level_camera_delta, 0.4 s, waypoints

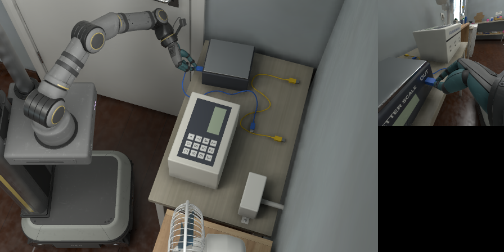R 11 1687 1040, 78 61 -16, -20 0 -98, 0, tips 13 34 103, 14 47 105, 5 38 56. Base. Camera 1742, 0 90 43, 100 0 0

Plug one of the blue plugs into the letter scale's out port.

R503501500500499500501t501514495i503482493m500500498 B500500500
